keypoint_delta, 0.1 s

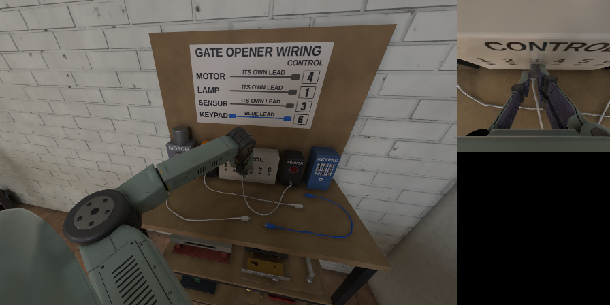R 59 410 550, 9 86 51, 99 0 -17, 12. Base. Head 36 29. Camera 490, 0 49 87, 100 0 0

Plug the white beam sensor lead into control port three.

R500499499484500503516500497 B500500500 E499500
